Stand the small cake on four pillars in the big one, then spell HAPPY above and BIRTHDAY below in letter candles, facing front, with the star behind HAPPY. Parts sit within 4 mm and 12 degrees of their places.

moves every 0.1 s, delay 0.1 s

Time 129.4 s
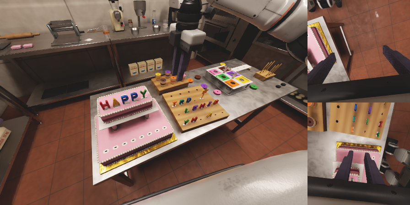C548 R528565343500600500535500406030e593518306 L378559278500600500404500473128e365522211 E485548

R547524512
R546526511
R545527511500501499500
R544529511e522511484
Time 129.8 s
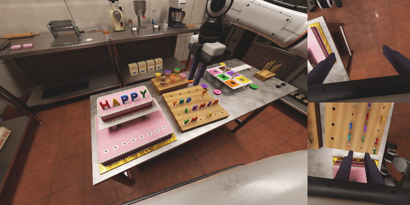C548 R548576348499600500534500406030e605525299 L378559278500600500404500473128e365521211 E485548

R543530511e520510484
R542531510e518510484
R542532510500501500500
R542531511
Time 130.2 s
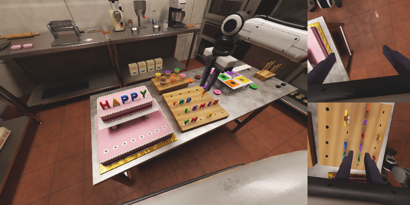C548 R567589353500600500533500406030e613529292 L378559278500600500404500473128e365521211 E485548

R542532511
R542532510
R540532510
R537530509
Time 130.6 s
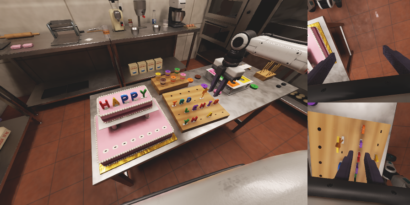C548 R586603357500600499532500405030e617534289 L378559278500600500404500473128e365521211 E485548

R529523507
R520515505
R510507503
R502502501
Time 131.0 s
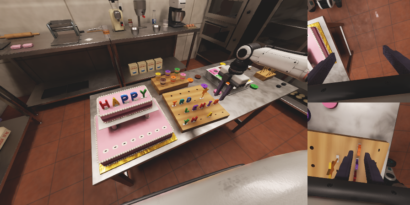C548 R597612360499600500532500405030e617536288 L378559278500600500404500473128e365521211 E485548

hold
hold
R500500500
hold
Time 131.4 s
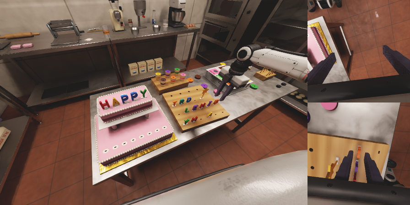C548 R597613360500600500532500405030e617536288 L378559278500600500404500473128e365521211 E485548

R500504500
R500512500
R500518500e498502502
R500518500e498501502
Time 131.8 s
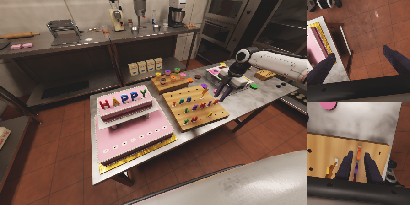C548 R598616360500600500532500405030e617537288 L378559278500600500404500473128e365521211 E485548

R500513500
R500506500
hold
hold
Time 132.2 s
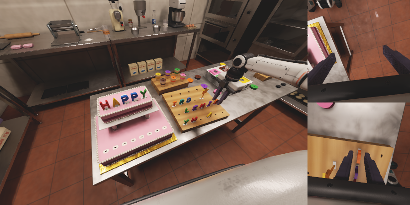C548 R598621360500600500532500405030e616538289 L378559278500600500404500473128e365521211 E485548

R500500500500500500477
hold
hold
hold
hold
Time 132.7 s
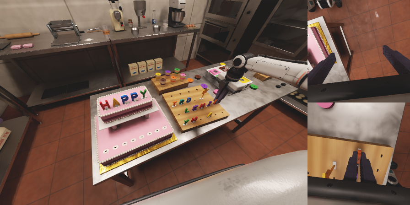C548 R598621360500600500532500405008e616538289 L378559278500600500404500473128e365521211 E485548

hold
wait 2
R500490500
R500479500
R499471499
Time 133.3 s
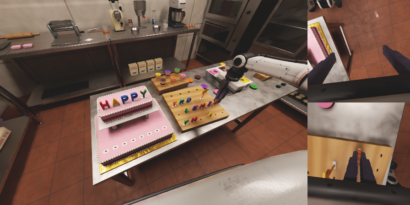C548 R597620360500600500532500405008e617538289 L378559278500600500404500473128e365521211 E485548

R496466498
R488460494
R480458489
R471464484500499500500
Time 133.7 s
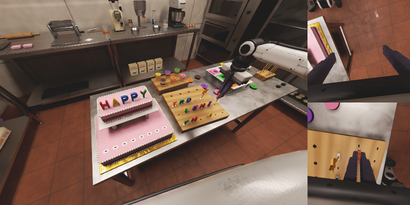C548 R594602358500600500532500405008e619533287 L378559278500600500404500473128e365521211 E485548

R463472480
R458480477499499500500e498493502
R456486477499499500500e495493506
R455492477499499500500e494495507
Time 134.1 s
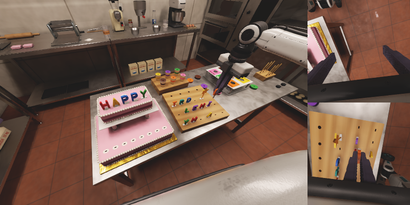C548 R580592351500600501533501406008e619531286 L378559278500600500404500473128e365521211 E485548

R453495476499499501500
R453497476499499501500
R453500477
R453502477499499500500
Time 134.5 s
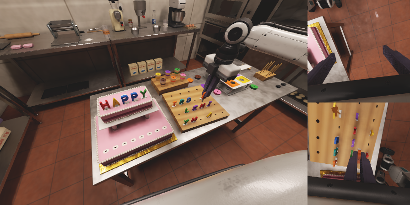C548 R559589340500600500535500406008e615529291 L378559278500600500404500473128e365521211 E485548

R453502477e481495518
R454502477500499501500
R454503477500499501500
R454504477
